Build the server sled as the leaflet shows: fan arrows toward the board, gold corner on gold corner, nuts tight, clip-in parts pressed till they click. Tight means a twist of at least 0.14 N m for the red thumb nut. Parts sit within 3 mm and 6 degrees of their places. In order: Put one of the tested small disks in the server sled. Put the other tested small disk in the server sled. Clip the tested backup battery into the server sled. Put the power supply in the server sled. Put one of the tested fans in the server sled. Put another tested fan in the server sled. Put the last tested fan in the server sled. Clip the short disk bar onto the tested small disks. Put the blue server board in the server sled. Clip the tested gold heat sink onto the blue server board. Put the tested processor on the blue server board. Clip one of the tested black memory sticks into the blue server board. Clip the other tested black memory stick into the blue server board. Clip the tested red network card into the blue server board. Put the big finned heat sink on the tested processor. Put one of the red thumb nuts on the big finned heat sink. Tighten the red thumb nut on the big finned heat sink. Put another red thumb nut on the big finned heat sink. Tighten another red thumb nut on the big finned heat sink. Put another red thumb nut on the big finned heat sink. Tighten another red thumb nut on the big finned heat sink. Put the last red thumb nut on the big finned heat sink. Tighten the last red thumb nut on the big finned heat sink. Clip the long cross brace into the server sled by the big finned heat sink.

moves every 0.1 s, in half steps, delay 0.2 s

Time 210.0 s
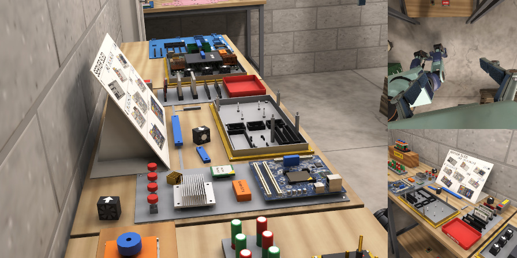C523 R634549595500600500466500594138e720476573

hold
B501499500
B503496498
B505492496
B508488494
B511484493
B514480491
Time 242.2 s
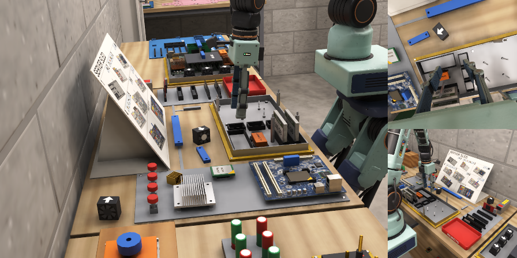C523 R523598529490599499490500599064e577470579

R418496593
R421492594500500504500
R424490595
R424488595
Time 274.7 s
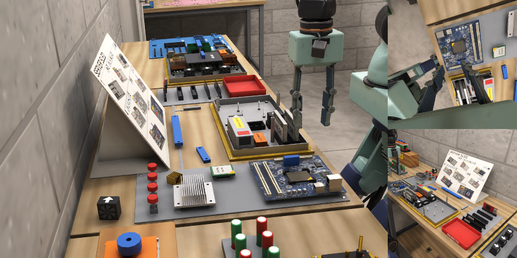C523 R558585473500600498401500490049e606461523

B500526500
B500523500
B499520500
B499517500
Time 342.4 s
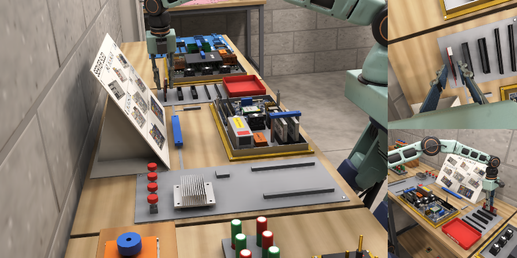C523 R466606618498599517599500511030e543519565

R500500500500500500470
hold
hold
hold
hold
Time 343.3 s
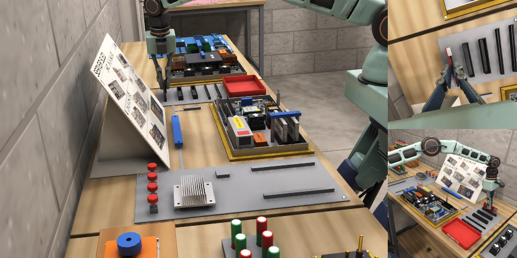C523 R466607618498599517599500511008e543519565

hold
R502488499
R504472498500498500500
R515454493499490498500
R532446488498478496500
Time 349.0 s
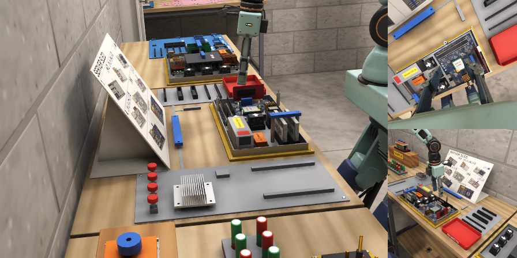C523 R528586561486599499518504598065e604462544

R463510387494540496500
R460510386494542496500
R463510387494542496500
R463508387496542495500
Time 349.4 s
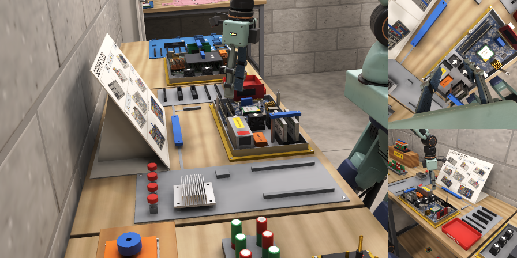C523 R521588539489599499542505591064e598463539

R463504387496542495500
R462502386497544497500e450522467
R463502387497544497500e451526463
R463502387497542497500
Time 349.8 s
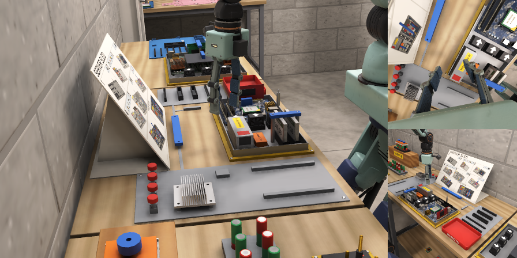C523 R512589511493600500571505570065e587467532

R462502386497540497500
R462506386497538497500
R463510387497538497500
R463514387499536498500
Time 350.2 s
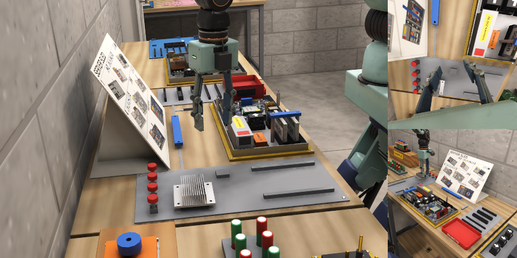C523 R505590490496600500588503548065e576474522

R463520387499534498500
R466532395497530499500
R470542413497526499500
R479544439498518501500
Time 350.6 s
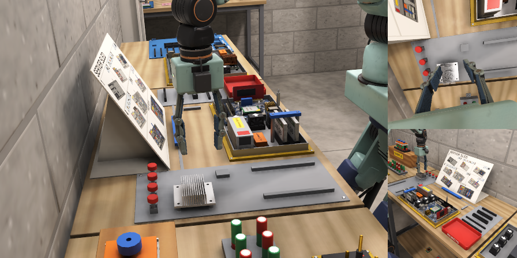C523 R498593465499600501597501523065e566486507

R489542470498512501500
R496526491
hold
R500500500
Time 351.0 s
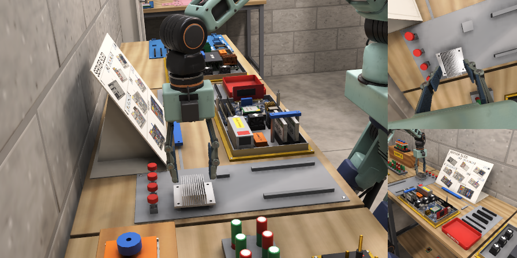C523 R493603451501600500600499507065e559498497

hold
R500502500
R500508500
R500518500
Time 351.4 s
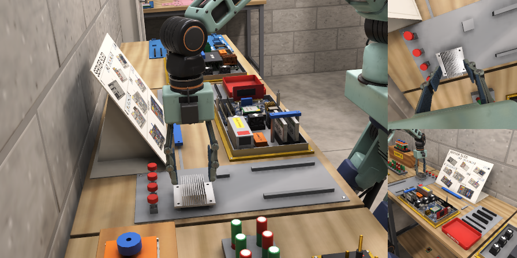C523 R493603451500600500600500507065e559498497

R500524500
R499524498
R499520498
R500514500
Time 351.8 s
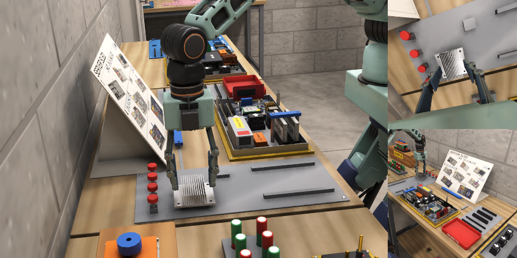C523 R493607451500600500600500507065e558499497

hold
R500502500
R500500500500500500475
hold
hold
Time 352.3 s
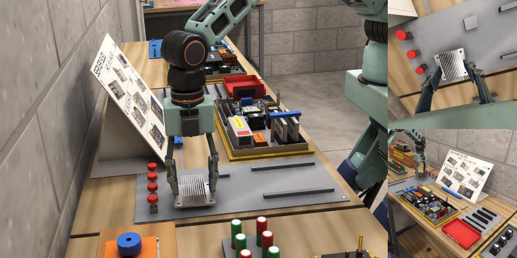C523 R493609451500600500600500507065e558501496

hold
hold
hold
hold
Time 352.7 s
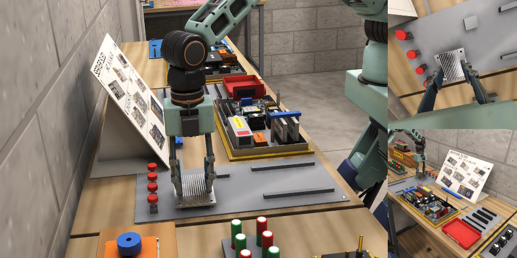C523 R493610451500600500600500507048e558501496

R500500500500500500490
hold
hold
hold
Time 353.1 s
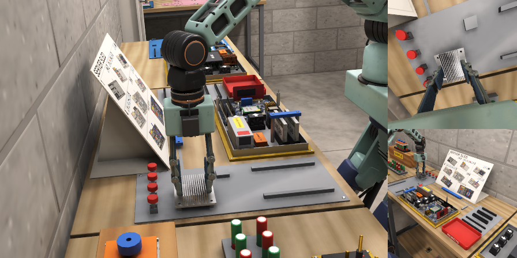C523 R493610451500600500600500507047e558501496

hold
R499484503
R502466510
R513452534
R523448562
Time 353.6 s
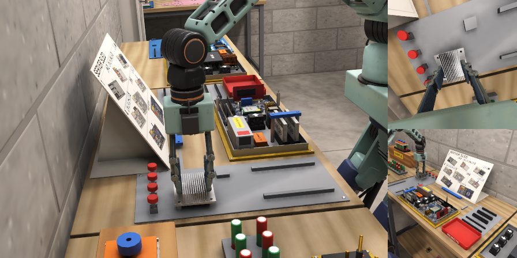C523 R493609451500600500600500507047e558500496

R533454588e532432558
R538464601502498499500e537434564
R542474608
R543478610
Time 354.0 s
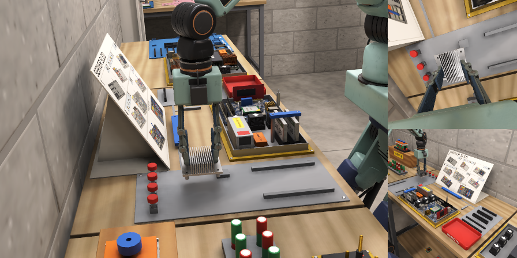C523 R498598466499600499600501507047e564488505

R541482611
R541486611
R541488611
R543488610501498497500
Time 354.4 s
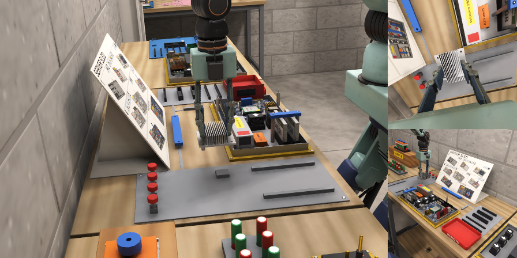C523 R506594487499600500600501508047e574476518

R543490610
R540490609
R541492611
R541494611
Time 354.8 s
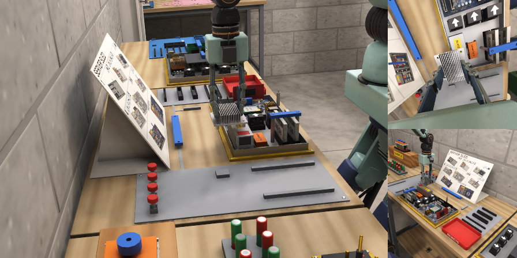C523 R516591514500600499600500509047e584469528

R543496610
R540498609502498499500
R540502609
R542506608
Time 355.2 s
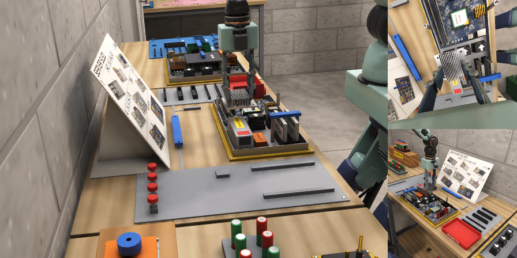C523 R524590535500600499600500509047e592465535

R539516603
R534526590
R522538560
R510540528
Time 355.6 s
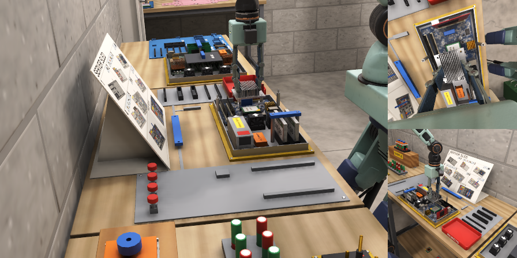C523 R532592559500600500599501510047e596464541

R504526509
hold
hold
hold
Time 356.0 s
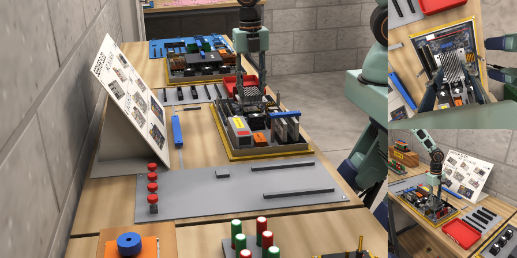C523 R535600567500600500599500510047e591466544

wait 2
R500502500498500501500
R497506499
R497510499
R498510501
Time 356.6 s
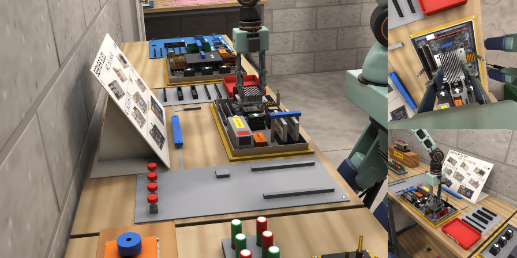C523 R535600567500600500599500510047e591466544

R500510500
R500510500
R500510500
R500510500
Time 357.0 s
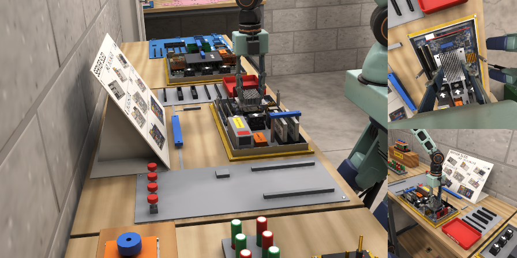C523 R535602567500600500599500510047e589466545

R500510500
R500510500
R500510500
R500510500
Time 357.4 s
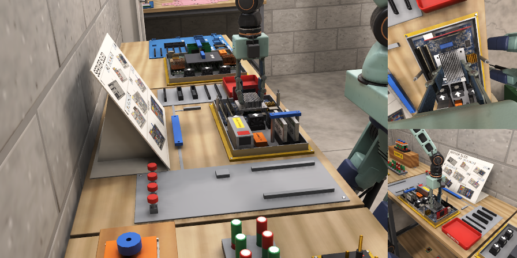C523 R535605567500600500599500510047e588467546

R500510500
R500506500501500502500
hold
R500502500
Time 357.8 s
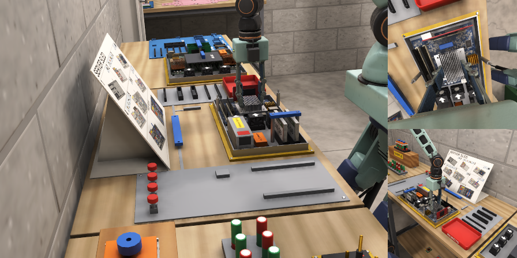C523 R535607567500600500599500510047e586468546

hold
R500500500500500500500
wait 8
R500500500500500500510
R500500500500500500509
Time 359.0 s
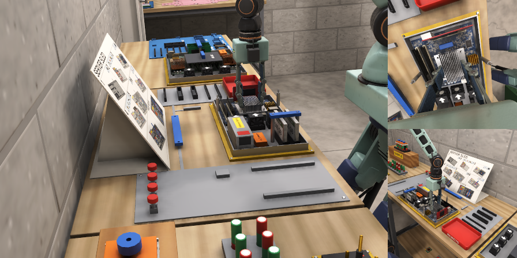C523 R535607567500600500599500510047e586468546

hold
hold
R500494500
R500478500
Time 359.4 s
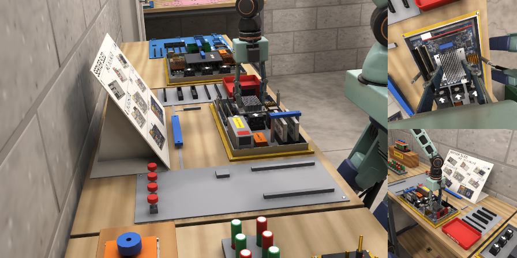C523 R535607567500600500599500510056e586468546

R496458495501494502500
R486434482500474500500
R469424461500452500481
R452436432502430499500
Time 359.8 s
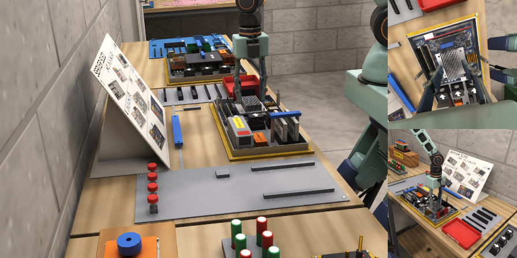C523 R535603567499600500599501512056e589466545

R442456405502414499500
R442472394499408498500
R445480395499404498500
R449486400500404500500
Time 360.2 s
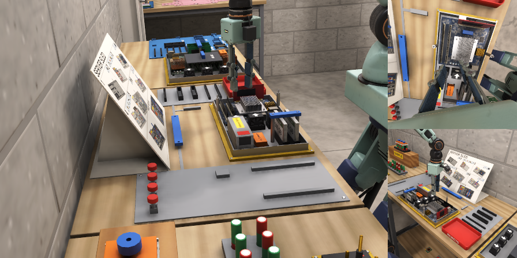C523 R526589553499600500582501557037e594464541

R450490402498404501500
R449494405498404501500
R448496407500402500500
R449498409500404500500
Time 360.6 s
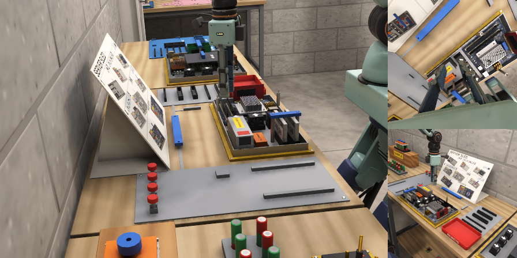C523 R516585533500600500532500595037e588467538

R447500410498404501500
R441502412498404501500
R438504414498404501500
R433508414498404501500
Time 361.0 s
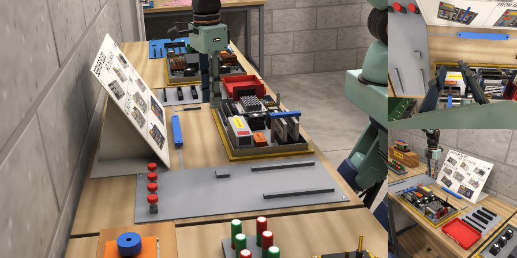C523 R505584513500600500460500592037e576472535

R428514416501404502500e423566484
R419522416501402502500
R412532421498406501500
R415548433498414501500
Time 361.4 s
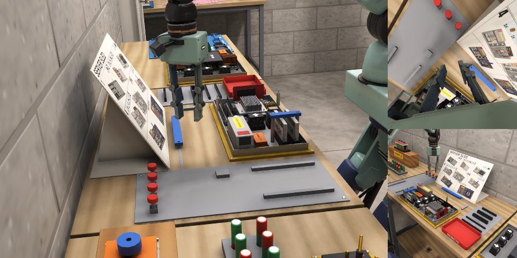C523 R489586492501600500406500534037e560485532

R427560449499426503500
R454562470499448503500
R477550488499468503500
R490524498
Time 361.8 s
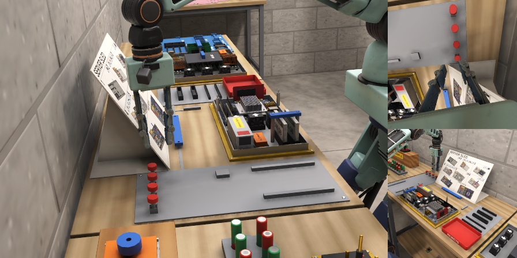C523 R471596477501600500405501470037e544508523

R497506499499496503500
hold
R501500502
R499502503
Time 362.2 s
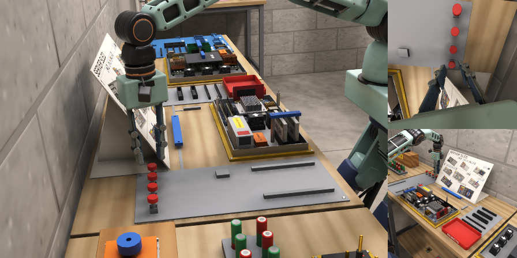C523 R468603475500600500410500456037e541514521

R499508503
R501516502500502500500
R500520500
R500518500
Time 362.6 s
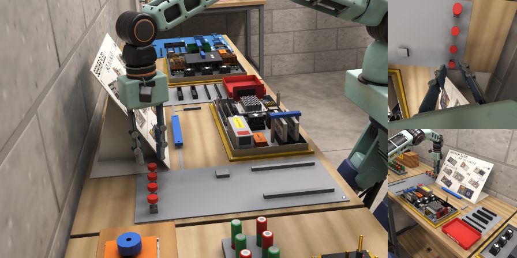C523 R468603475500600499410500456037e541513521

R500514500
R500508500
hold
hold
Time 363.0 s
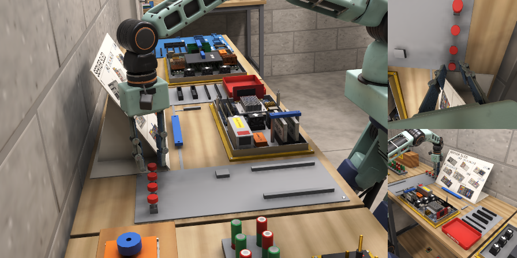C523 R469607476500600500410500457037e541515521

R500500500500500500476
hold
hold
hold
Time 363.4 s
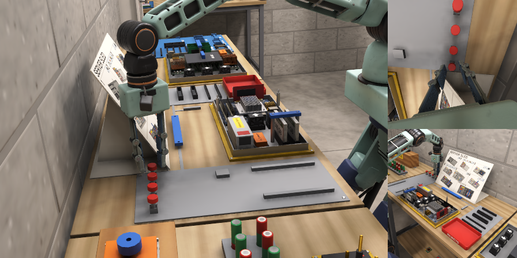C523 R469607476500600500410500457036e541515521

hold
hold
R500500500500500500492
hold
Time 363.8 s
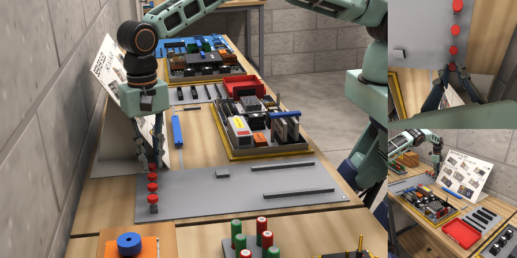C523 R469608476500600500410500457020e541515521

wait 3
R500488500
R503474501
R509454505
R521444513
R545444532
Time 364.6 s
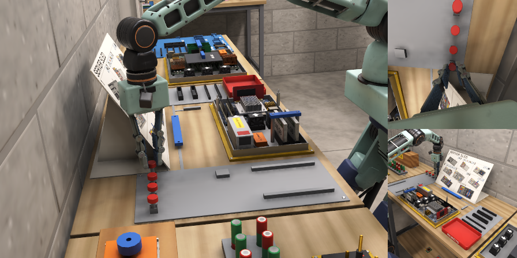C523 R469605476500600500410500457020e541514521

R570452554
R578464572
R581474582
R575484589
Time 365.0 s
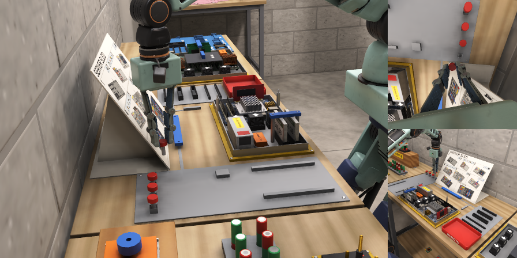C523 R475595481499600500410499457020e549498529

R570488594
R567490597
R565490600
R561492602e566462545
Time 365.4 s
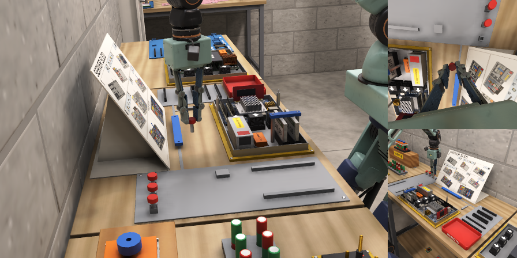C523 R494589501499600499410499457020e563482542

R557496599
R557498604501498497500
R557500604
R556506602
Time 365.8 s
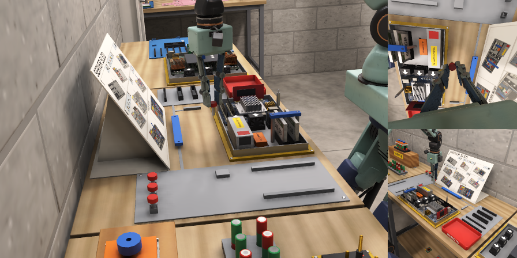C523 R507588524499600499410499457020e578473552

R557510599
R557522593
R550532578
R534540551
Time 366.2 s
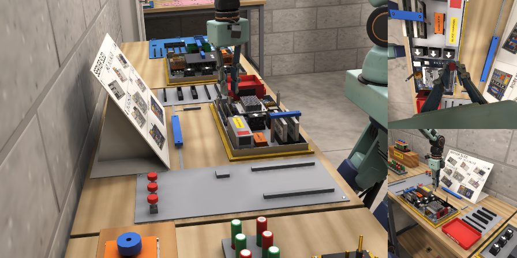C523 R520589546500600499410499456020e591468556

R518540525
R508526508
R503508501
hold
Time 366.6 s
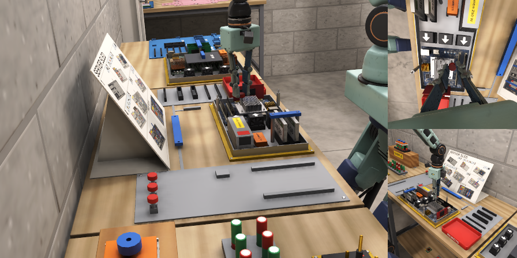C523 R527597558500600499410500456020e593468560

hold
R497506499
R497510499498500501500
R498512501
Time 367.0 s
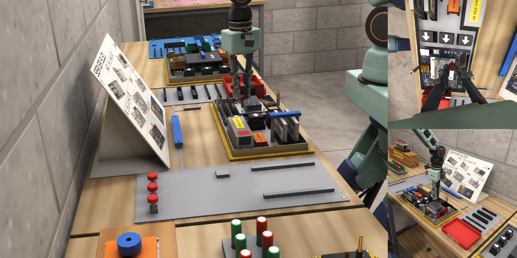C523 R528598558500600500410500456020e593468560

R500510500
R502508499
R500508500
hold
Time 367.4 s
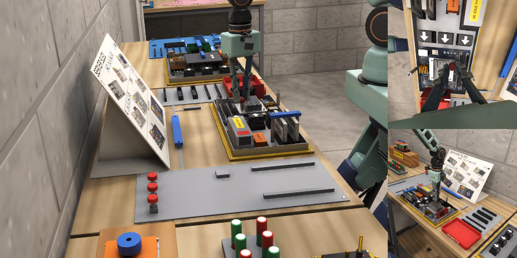C523 R527600558500600499410499456020e591469561

hold
hold
R497502499501548502500
R497502499501596502500
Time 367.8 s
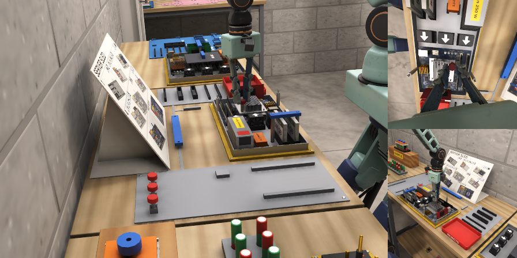C523 R528601558500600499410500456020e591470562

R497502499500616500500
R497502499500618500500
R497502499500618500500
R497502499500618500500
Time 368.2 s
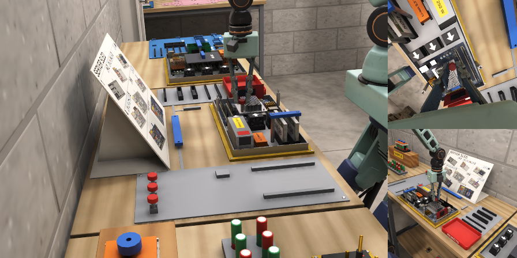C523 R528601558500600499402500522020e590469557

R497502499500618500500
R497502499500618500500
R497502499500618500500
R497502499498618501500
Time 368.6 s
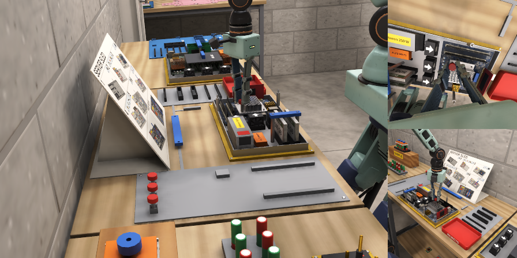C523 R528601558500600500454500589020e589468552

R497502499498618501500
R497502499500618500500
R497502499498620501500e494500487
R497502499498618501500
